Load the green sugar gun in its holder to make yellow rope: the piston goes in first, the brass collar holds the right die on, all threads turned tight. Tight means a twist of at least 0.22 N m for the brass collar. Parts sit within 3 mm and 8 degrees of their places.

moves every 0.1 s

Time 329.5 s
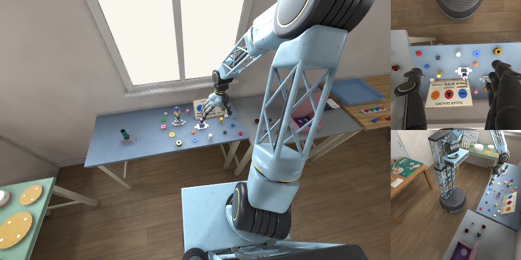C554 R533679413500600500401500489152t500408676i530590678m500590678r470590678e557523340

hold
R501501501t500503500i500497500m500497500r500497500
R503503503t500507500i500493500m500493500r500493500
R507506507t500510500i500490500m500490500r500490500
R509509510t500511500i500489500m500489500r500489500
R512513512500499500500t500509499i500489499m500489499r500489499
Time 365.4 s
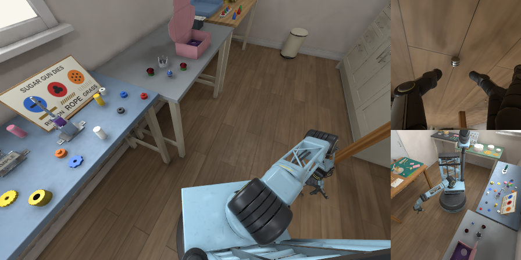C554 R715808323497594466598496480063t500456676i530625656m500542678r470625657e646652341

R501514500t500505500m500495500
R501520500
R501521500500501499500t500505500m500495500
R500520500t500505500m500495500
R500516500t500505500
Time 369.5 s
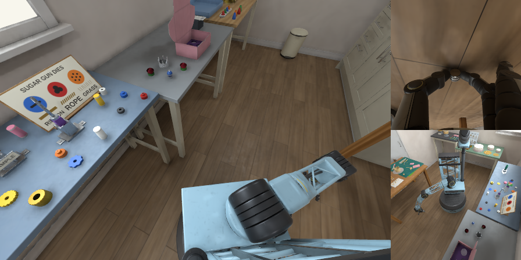C554 R716821323497594466598495479020t500475675i530603673m500519677r470596676e656662317

Rr500498501e506502483
Re506504483
Re506505483
Re505505484
R499501499e505506484
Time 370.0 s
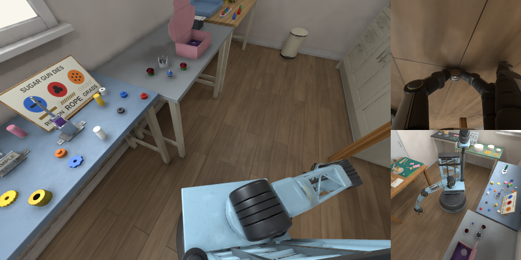C554 R716821323497594466598495479020t500475675i530603673m500519677r470595676e659663309

R499501499499500500500e503507482
Re503509481
R499498499e504504483
R499490499e506490489
R498477501e510475494
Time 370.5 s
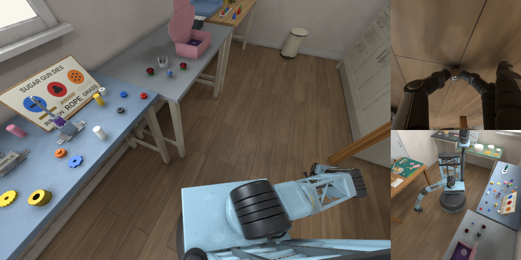C554 R716818323498594465598495479020t500475675i530603673m500519677r470595676e661664300

R494462505
R488453508
R482450512
R477451516e506445502
R474452518501501501500
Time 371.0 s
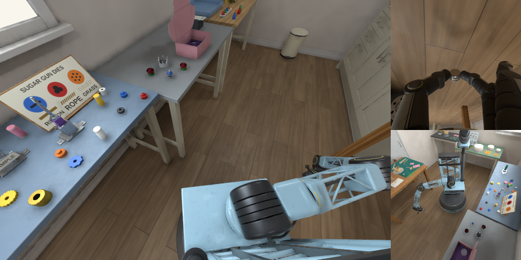C554 R707794329498594466598494480020t500475675i530603673m500519677r470595676e667637301

R472454519502501501500
R469456520503500500500e499451504
R467458522504499500500
R466459523505499500500
R466460524506500500500e493454501
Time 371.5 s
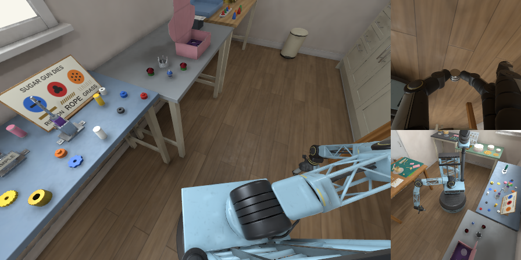C554 R691771340500596473598494480020t500475675i530603673m500519677r470595676e665609303

R465461523507500500500e492456498
R465462523508499500500e491458498
R464463525508499500500
R464463524508499500500
R464464524508499500500e485461502
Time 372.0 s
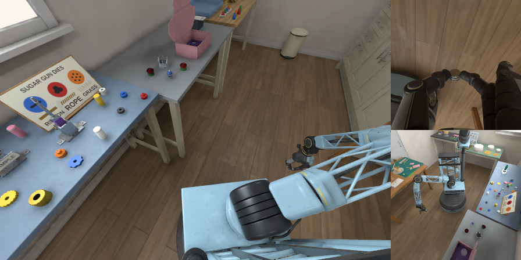C554 R672752353503599487598495481020t500475675i530603673m500519677r470595676e659586304

R464464524508499499500e484462502
R463465525508499499500
R463465525508499500500
R463465525508499500500e479465504
R463465525508499500500e477466504
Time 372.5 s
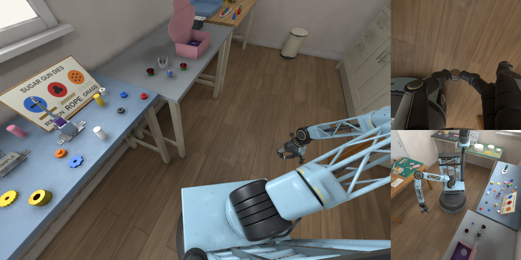C554 R653733366505600501598495483020t500475675i530603673m500519677r470595676e648565308

R463465525508499499500e475466506
R464466524508499499500e476468503
R463465524508499500500m500484493e477471501
R463465525508499500500e475471502
R463465526508499499500e470469505
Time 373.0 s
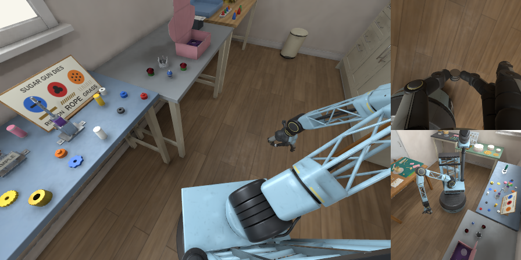C554 R636716379507599515599496483020t500475675i530603673m500519677r470595676e634548311

R464466524508499499500
R463466524508499500500
R463465525508499500500
R463465525508499499500e465473503
R463465525508499499500
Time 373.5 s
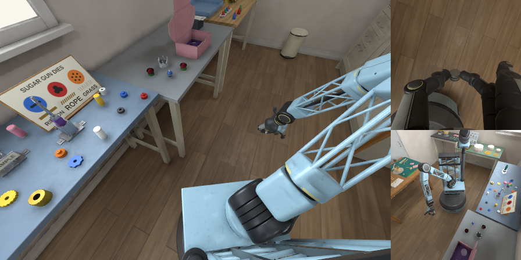C554 R615696393509595530599496484020t500475675i530603673m500519677r470595676e615532314

R464466524508498500500
R463466525509498500500
R463466524509499499500e480485491
R463466524508499499500e493491487
R466467524507499500500e503497485
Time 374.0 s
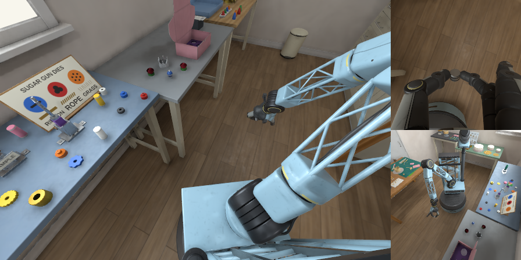C554 R595678406510590543599496486020t500475675i530603673m500519677r470595676e603523311

R468469523507499500500e516504485
R469472521507499500500e531513486
R472474519507499500500e543522488
R472474519507499500500e547530492
R470472521507499500500e547536498
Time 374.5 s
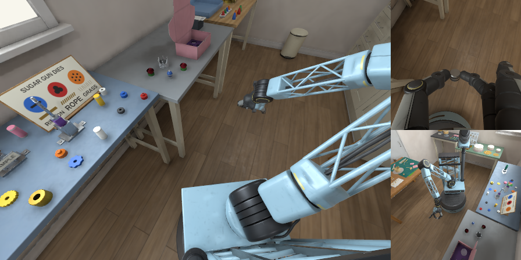C554 R580663417510584554599497487020t500475675i530603673m500519677r470595676e618530305

R470471522507499500500e542538505
R474475519506499500500e533534509
R480481515505499500500e523527511
R486488510e514518509
R491493506e508511506
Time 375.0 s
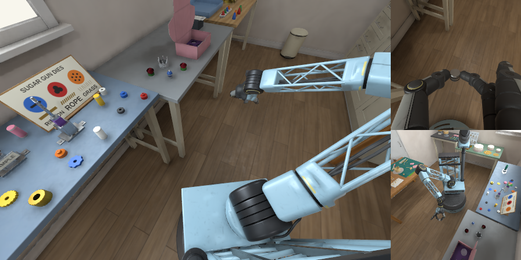C554 R569652425510579560599497488020t500475675i530603673m500519677r470595676e632544309

R496497502501500500500
R498499501
hold
hold
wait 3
R500501500
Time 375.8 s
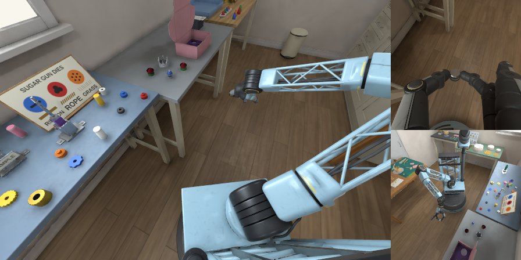C554 R568651426510579561599497488020t500475675i530603673m500519677r470595676e633545309

hold
R500500501
hold
R500500500
hold
R500498500
